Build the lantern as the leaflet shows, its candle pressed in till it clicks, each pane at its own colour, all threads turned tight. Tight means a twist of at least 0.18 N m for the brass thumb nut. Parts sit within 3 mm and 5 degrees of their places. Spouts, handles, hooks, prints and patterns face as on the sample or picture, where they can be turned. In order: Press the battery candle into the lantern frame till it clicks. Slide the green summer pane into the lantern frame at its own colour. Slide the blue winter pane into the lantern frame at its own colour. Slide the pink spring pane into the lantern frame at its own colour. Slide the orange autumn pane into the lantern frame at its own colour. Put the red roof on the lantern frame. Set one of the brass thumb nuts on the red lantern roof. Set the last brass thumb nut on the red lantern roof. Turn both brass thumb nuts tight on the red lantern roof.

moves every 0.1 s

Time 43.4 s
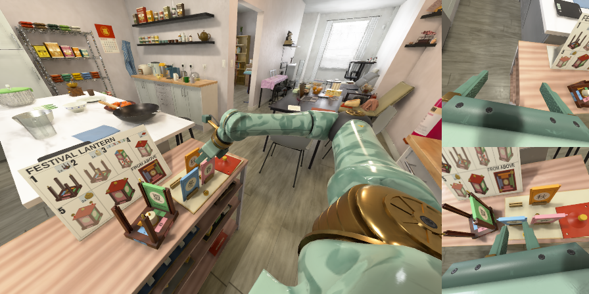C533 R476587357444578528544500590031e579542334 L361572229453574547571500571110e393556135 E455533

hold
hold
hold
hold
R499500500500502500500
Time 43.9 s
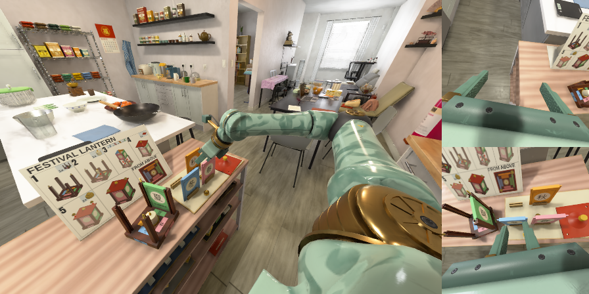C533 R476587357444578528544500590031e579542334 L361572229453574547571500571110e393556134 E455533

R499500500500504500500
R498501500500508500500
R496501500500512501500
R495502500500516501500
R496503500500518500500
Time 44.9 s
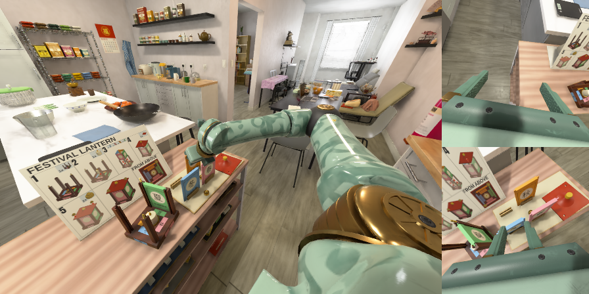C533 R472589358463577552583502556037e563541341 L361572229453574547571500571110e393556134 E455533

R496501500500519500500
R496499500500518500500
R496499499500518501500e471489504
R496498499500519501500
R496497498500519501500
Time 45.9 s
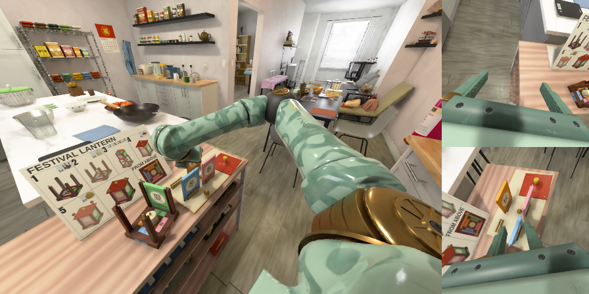C533 R467588357503577564599504491037e534531343 L361572229453574547571500571110e393556134 E455533

R496500498500518501500
R496504497500518501500
R496507497499518501500
R496509497499518500500
R497510497500517500500
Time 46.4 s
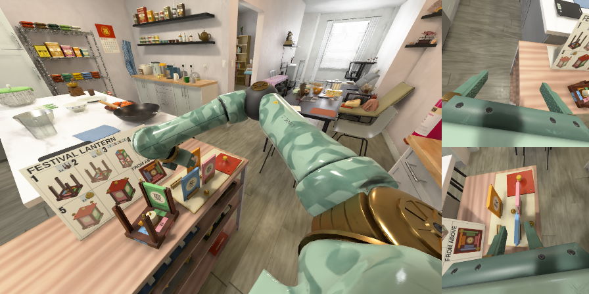C533 R465590356523577559591505458037e520527339 L361572229453574547571500571110e393556134 E455533

R497510497500514501500
R498508498500510501500
R499505499500507501500
R499503499500504500500
R499501499500502500500
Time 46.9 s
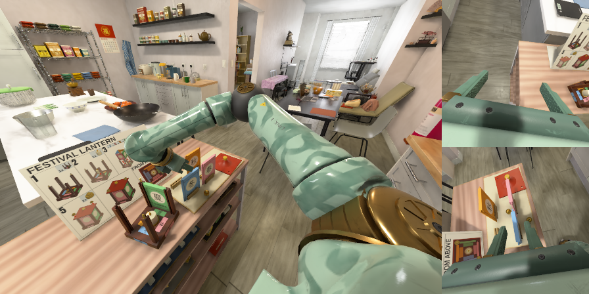C533 R464594355532577554582506443037e513527337 L361572229453574547571500571110e393556134 E455533

hold
R501499500
hold
hold
hold
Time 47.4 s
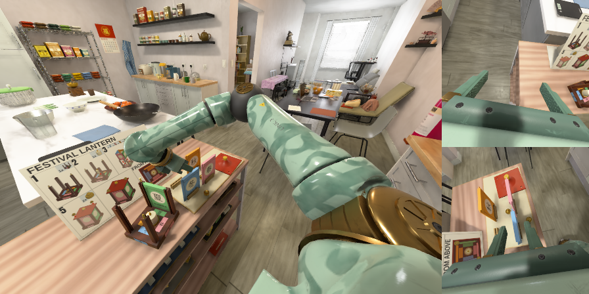C533 R464594355533577554581506442037e513527337 L361572229453574547571500571110e393556134 E455533

R501505503500500500497
R503512507500500500492
R504520511500499500500
R504526512
R502526508
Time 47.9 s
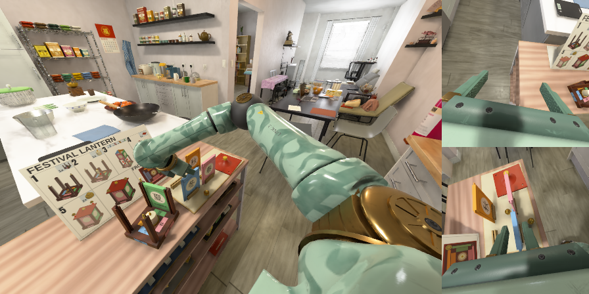C533 R465604359533577554582505442029e514533339 L361572229453574547571500571110e393556134 E455533

R500522504
R499515501
R500509500
R500504499
hold
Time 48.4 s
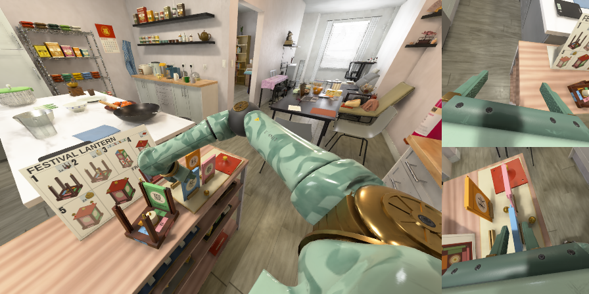C533 R465610360533577554582506443029e513538339 L361572229453574547571500571110e393556134 E455533

hold
hold
R501500500500500500480
hold
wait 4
R500494500
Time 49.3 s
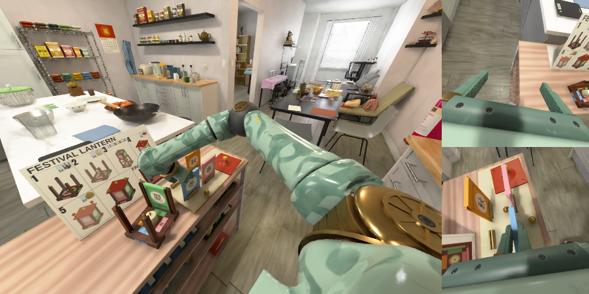C533 R465610360533577554582506443012e513538339 L361572229453574547571500571110e393556134 E455533

R500487500
R501475499
R501465499
R501456499
R501450499
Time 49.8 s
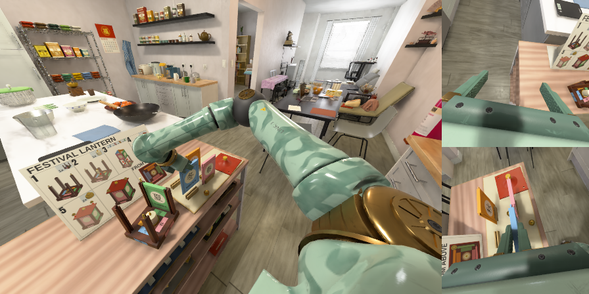C533 R465596360532577554582506443012e515529339 L361572229453574547571500571110e393556134 E455533

R501448498
R501448498
R501450498
R500453498500498500500
R498461496500495500500
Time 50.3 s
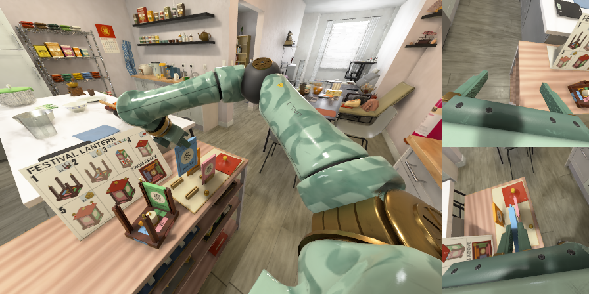C533 R465569359532578555583506444012e519513335 L361572229453574547571500571110e393556134 E455533

R496470493500492499500
R492481490500488499500
R490490488500484499500
R489496486500482499500
R488499485501481500500
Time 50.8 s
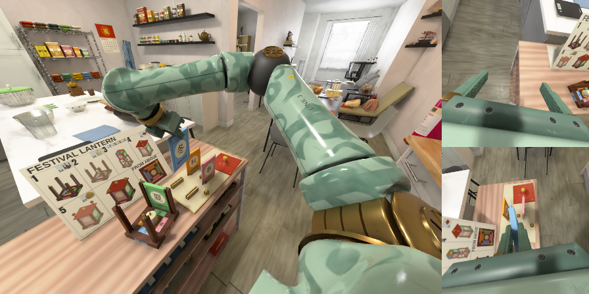C533 R462560354521577560592505462012e522510334 L361572229453574547571500571110e393556134 E455533

R487500484501481500500
R487500484500481499500e503511506
R487500484500481499500e502512506
R487500484500481500500e503512506
R488500484500480500500e503513506
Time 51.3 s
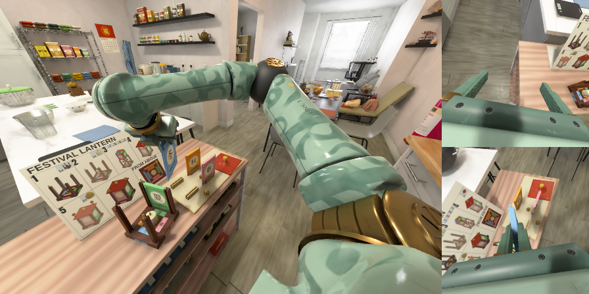C533 R454560345497577564600504500012e523516337 L361572229453574547571500571110e393556134 E455533

R488500483500480499500e501513505
R488499483500481499500
R487500483500481499500
R487499483500481500500
R488499482500481500500
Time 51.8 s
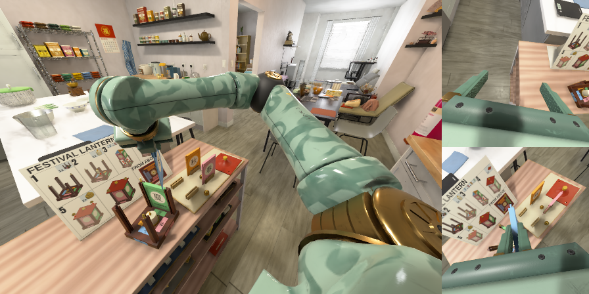C533 R448560337478577560595502532012e524522339 L361572229453574547571500571110e393556134 E455533

R488500482500480500500
R487500482500480499500
R488500482500481499500
R488500482500481500500
R488500482500481500500
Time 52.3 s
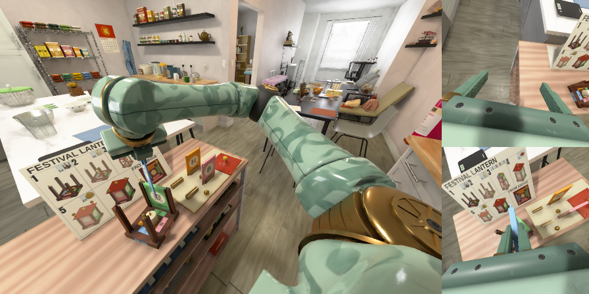C533 R440560326457577547575501566012e523529341 L361572229453574547571500571110e393556134 E455533

R489501481500481500500
R489502481500480500500
R489502481500480500500
R489502482500481499500
R490502483501483499500
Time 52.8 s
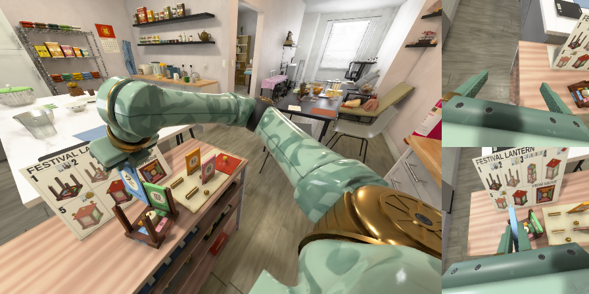C533 R435561317445577531550501587012e522536342 L361572229453574547571500571110e393556134 E455533

R492502485500485500500
R494502488500488500500
R496501492500492500500
R498501495500496500500
R499500498500498500500
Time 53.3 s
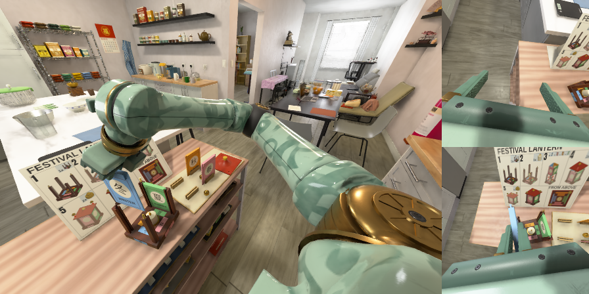C533 R431562311440578519530500596012e520540341 L361572229453574547571500571110e393556134 E455533

hold
hold
hold
hold
R499501500
R496502502500500501500
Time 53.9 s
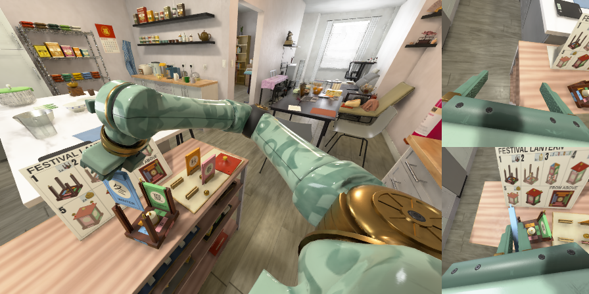C533 R430562311440578518529500596012e520541341 L361572229453574547571500571110e393556134 E455533

R492504504
R491506504
R493509503
R496511501500500501500
R499513500
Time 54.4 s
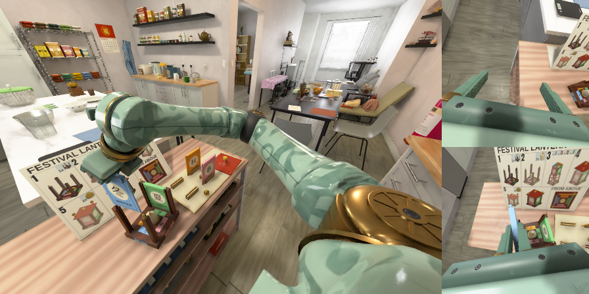C533 R427567312439577518529500596012e518545341 L361572229453574547571500571110e393556134 E455533

R501513500
R501514500
R500516500
R500522500
R500527500
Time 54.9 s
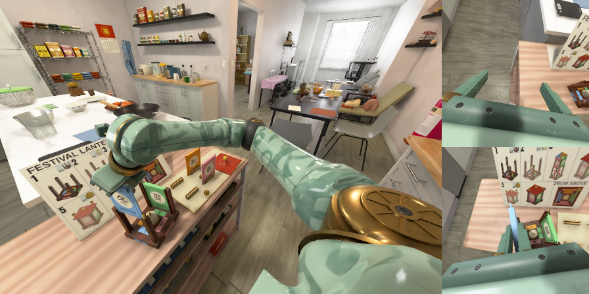C533 R427577313439577518529500596012e519551341 L361572229453574547571500571110e393556134 E455533

R501532500e503525497
R501535499
R501537499
R500537500
R500534500
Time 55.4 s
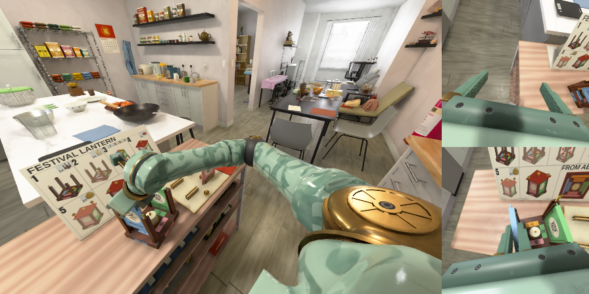C533 R426596313439577518529501596012e522564339 L361572229453574547571500571110e393556134 E455533

R501529500
R501522500
R501515500
R501510500
R500505500
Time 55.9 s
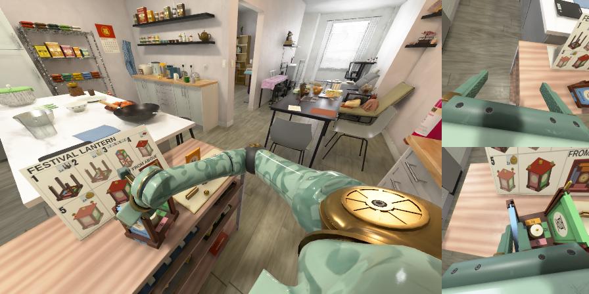C533 R427606312439577518529501596012e523571338 L361572229453574547571500571110e393556134 E455533

R500502500
hold
hold
R501501500500500500519
hold
R500500500
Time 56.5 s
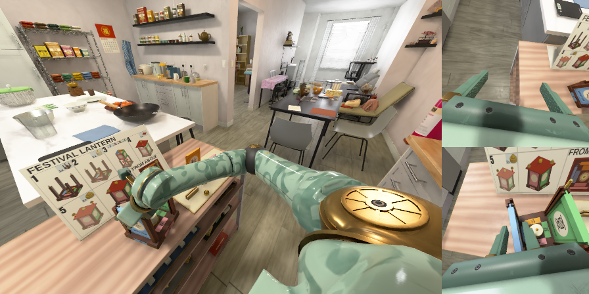C533 R427606313439577518529501596031e523571338 L361572229453574547571500571110e393556134 E455533

hold
hold
hold
R501495500
R501490500
R500482499
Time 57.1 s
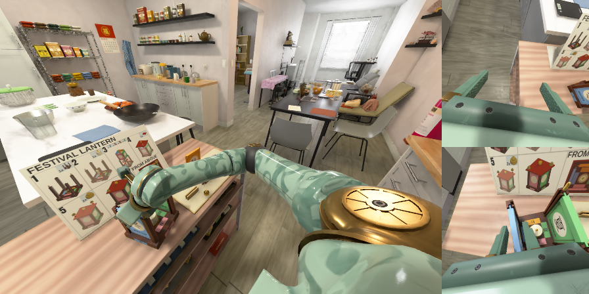C533 R427604313439577518529501596031e523570338 L361572229453574547571500571110e393556134 E455533

R500475500
R501470502500501500500
R504470505499503499500
R509477510498508499500
R513485516498512500500
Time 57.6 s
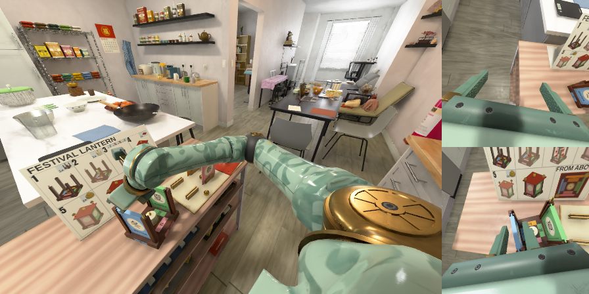C533 R428591315440578520534502594031e522561340 L361572229453574547571500571110e393556135 E455533

R516493521497515500500
R519498525496518499500
R520500526496519499500
R521500526496519499503
R521500525496519499500
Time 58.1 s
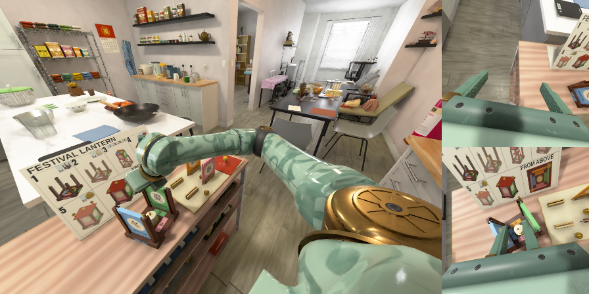C533 R438589328449580532562507578034e529557343 L361572229453574547571500571110e393556134 E455533

R521500525496519499503
R520500525497518499500
R520500525497518499500
R521500525496519499500
R521500525496519499500
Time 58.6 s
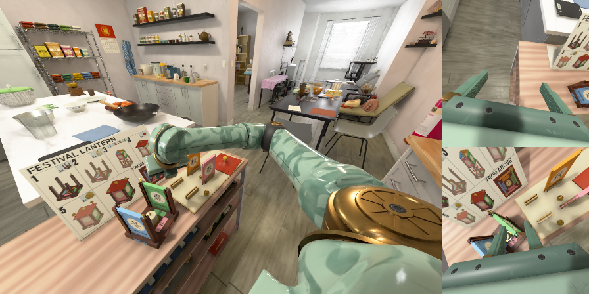C533 R447589340462583541583511555037e536554344 L361572229453574547571500571110e393556134 E455533

R521500525496519499500
R522500524497518499500
R521501524497518499500
R521502524496519499500
R521503524496519499500
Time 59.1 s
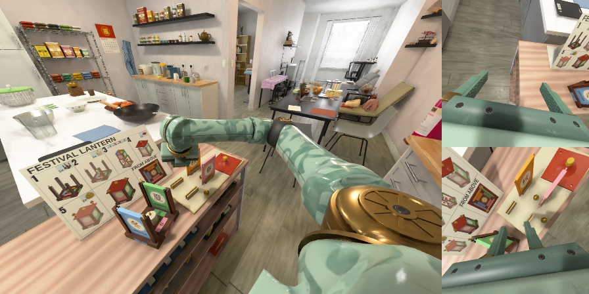C533 R460590355480587545597512520037e541551344 L361572229453574547571500571110e393556134 E455533

R521504523496518499500
R521505523496518499500
R521506523496519499500
R521506523497519499500
R522505523497519499500
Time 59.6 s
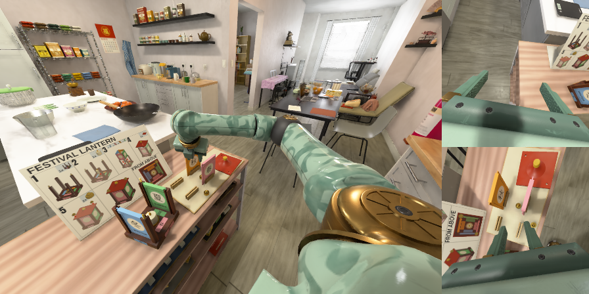C533 R471593367497590543598511485037e545550344 L361572229453574547571500571110e393556134 E455533

R521504523496518500500
R521503522496518500500
R520502521497517499500
R518502519497516499500
R515501516497514499500
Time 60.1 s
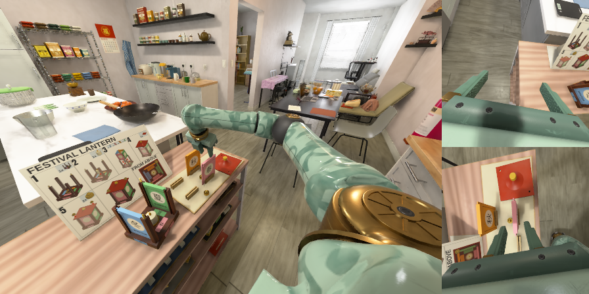C533 R480595378509593536589508456037e546549344 L361572229453574547571500571110e393556134 E455533

R512500512498511500500
R508500508499507500500
R505500505500504500500
R502499502500502500500
hold
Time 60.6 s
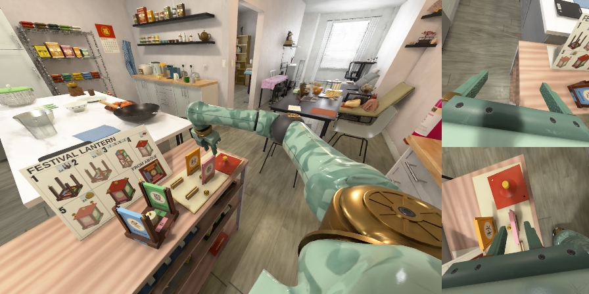C533 R485596383515594531582506443037e546548344 L361572229453574547571500571110e393556134 E455533

hold
R500500500
hold
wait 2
R498506500500500499497
R495513501
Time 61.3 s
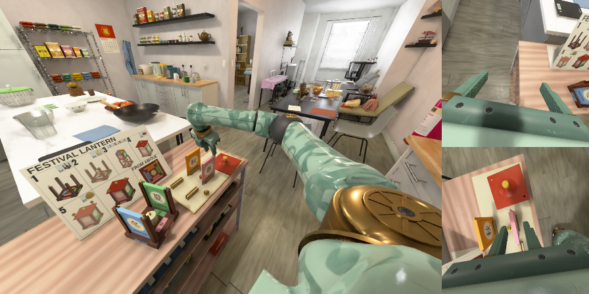C533 R484597384516594531582505442034e545548344 L361572229453574547571500571110e393556135 E455533

R493520501500500500495
R493524501
R495523501
R498520501
R500514500501500500500
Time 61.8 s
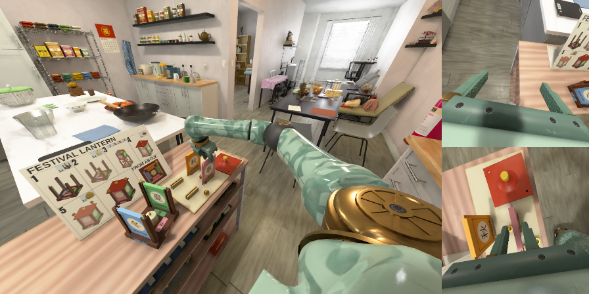C533 R481609384516594531581505442029e542554344 L361572229453574547571500571110e393556134 E455533

R500508500
hold
hold
hold
R501500500500500500481
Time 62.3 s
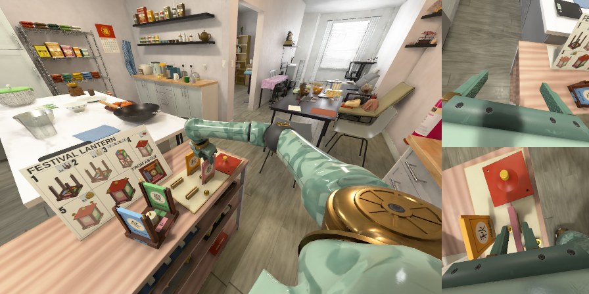C533 R481610384516594532581506442026e541555344 L361572229453574547571500571110e393556134 E455533

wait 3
R500499500500500500497
hold
hold
R501494499
R501487499
R501476499
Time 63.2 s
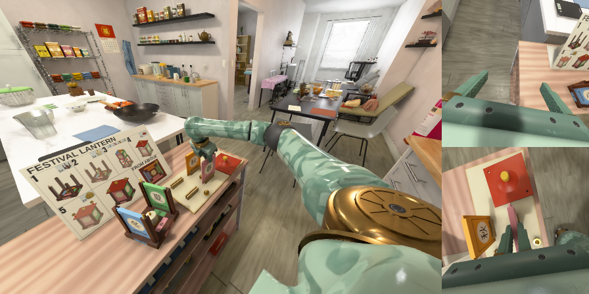C533 R482608384516594532581506442011e542554344 L361572229453574547571500571110e393556134 E455533

R501465498
R501456497
R500452494500499500500
R495452488499498500500
R489454481499497500500
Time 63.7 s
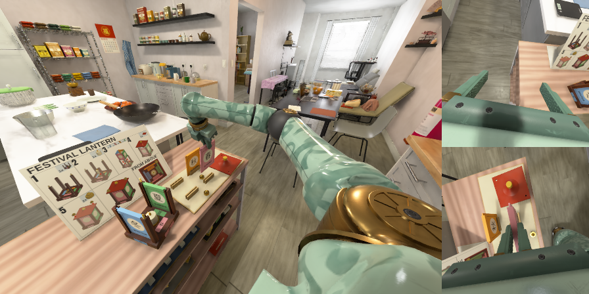C533 R481586381515594532582506443011e542544344 L361572229453574547571500571110e393556134 E455533

R484457473500496499500
R480461467500496499500
R476466462499495499500
R474473458499494499500
R472480455499493499500
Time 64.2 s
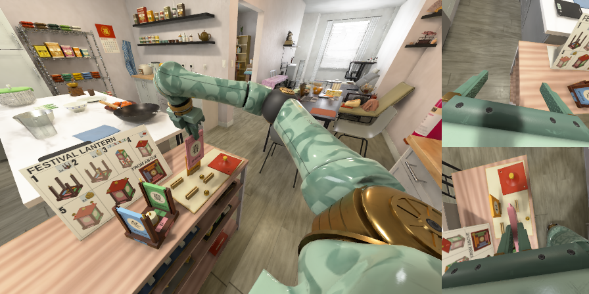C533 R470567364513594532587505451011e534529343 L361572229453574547571500571110e393556134 E455533

R471486454499493499500
R470491452499493498500
R470495452499493499500
R470497452499493499500
R471499452499493499500
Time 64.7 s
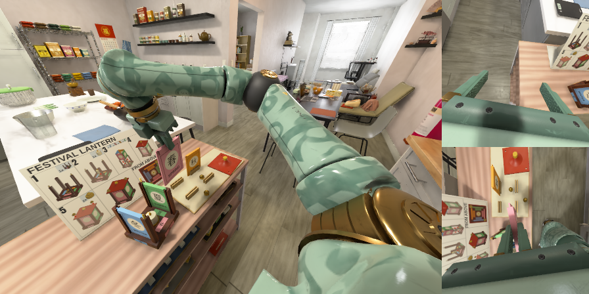C533 R455562339512594533593502463011e519520337 L361572229453574547571500571110e393556134 E455533

R472500454499494499500e467493485
R474499458499494500500e469496485
R481499469499495500500
R489499481
R495500491500499500500
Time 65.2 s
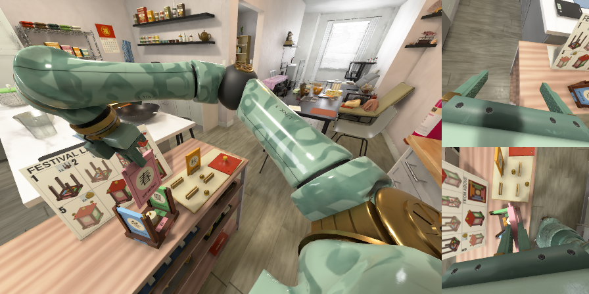C533 R444562320510594533596500471011e505516330 L361572229453574547571500571110e393555135 E455533

hold
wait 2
R501499500
hold
hold
R502501501
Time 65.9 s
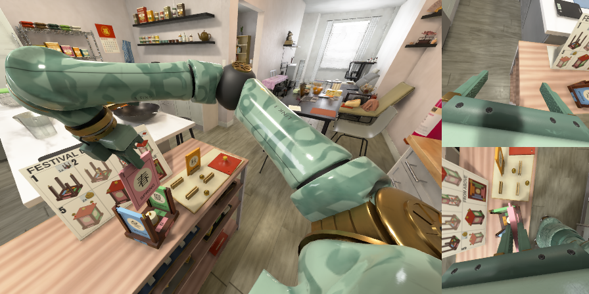C533 R443562319510594533596500472011e504516329 L361572229453574547571500571110e393556134 E455533

R504503503
R505507506
R506509507
R504511504
R502512501
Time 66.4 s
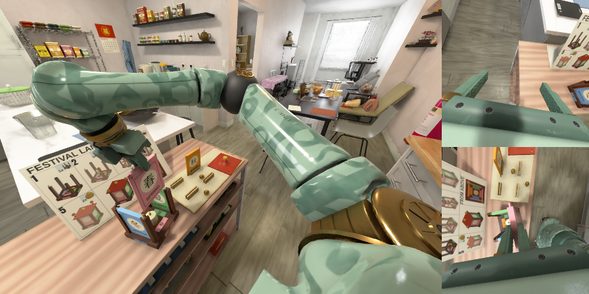C533 R445567322510594533596500472011e506519332 L361572228453574547571500571110e393556134 E455533

R501513500
R501513500
R500514500
R500517500500501500500
R500523500
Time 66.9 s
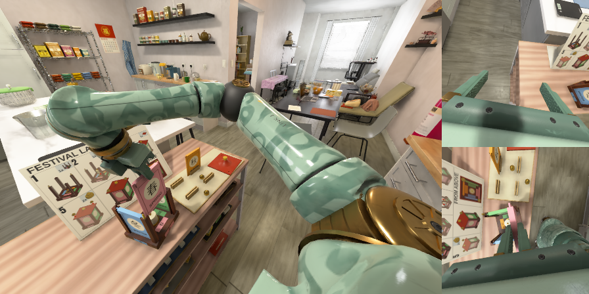C533 R445574322510594533596500471011e506525333 L361572229453574547571500571110e393556134 E455533

R501528500e498525505
R501532500e498528505
R501535500
R500536500
R500535500
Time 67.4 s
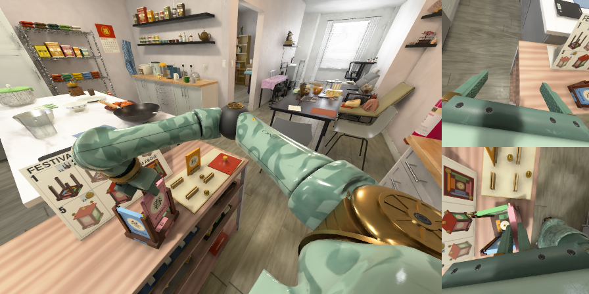C533 R445592322510594533596500471011e505538336 L361572229453574547571500571110e393555134 E455533

R501531500
R501527500
R501521501
R501515501
R501509501
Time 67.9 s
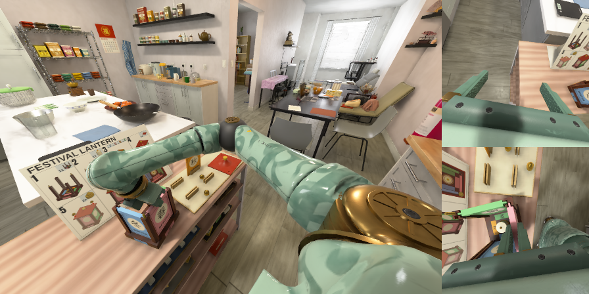C533 R445605322510594533596500471011e505548336 L361572229453574547571500571110e393555134 E455533

R500505501
R500502501
hold
hold
R501500501500500500519
hold
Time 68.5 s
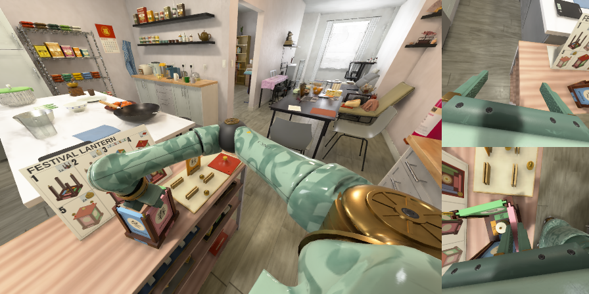C533 R445606322510594533596500471020e505549336 L361572229453574547571500571110e393556135 E455533

R501500500
hold
hold
hold
hold
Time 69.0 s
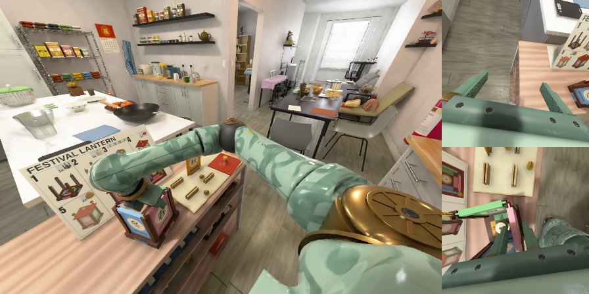C533 R445606322510594533596500471030e505549336 L361572229453574547571500571110e393555134 E455533

R500496500
R500492500
R500484500
R501477500
R501470500
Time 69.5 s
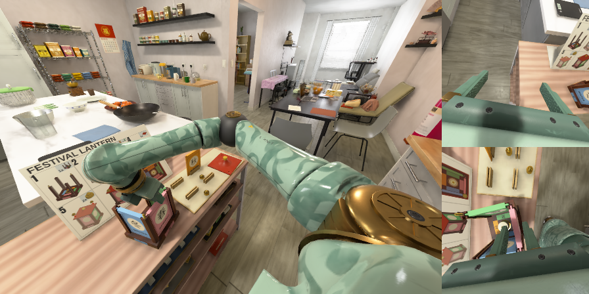C533 R445599322510594533596500471030e505544336 L361572228453574547571500571110e393555134 E455533

R501468503
R503474515501502500500e507486502
R507484529502504499503e512495505
R511493542503505499500
R512498548504506499504
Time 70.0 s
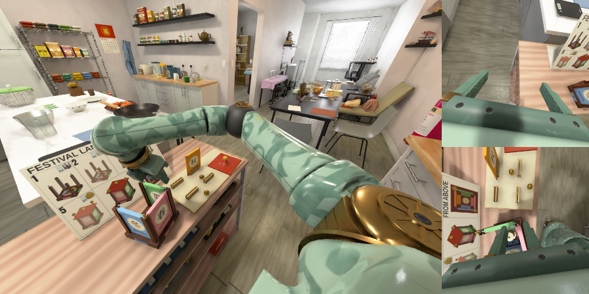C533 R448589336513593535594501465037e510538338 L361572229453574547571500571110e393556134 E455533

R512499551504507500500
R512500551504506500500
R513500551504506500500
R513501550504506500500
R513505550504507499500
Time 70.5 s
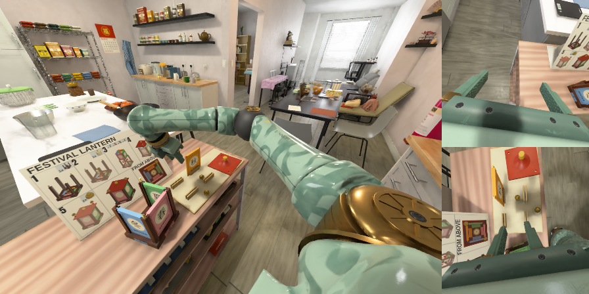C533 R454590363518590539589502455037e517542341 L361572229453574547571500571110e393556134 E455533

R512507550504507499500
R512509550505506500500
R511509549505505500500
R511508546504505500500
R510505541504505500500
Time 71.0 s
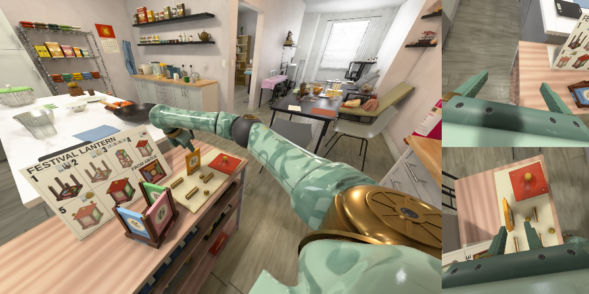C533 R460594389523588542583504445037e516548340 L361572229453574547571500571110e393556134 E455533

R507502531504504500500
R504500519
R501500509
R500500503501500500500
hold
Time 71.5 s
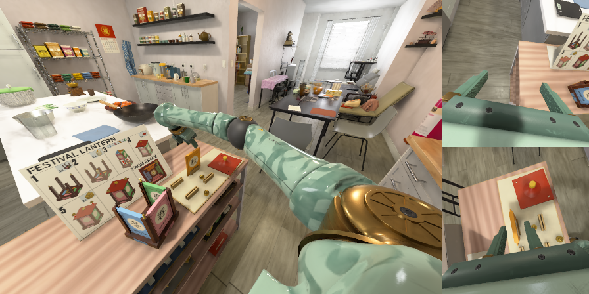C533 R462595396525586544582506443037e513549339 L361572229453574547571500571110e393556134 E455533

R500499499
hold
hold
hold
R499506502500500500497
R498513505500500501491
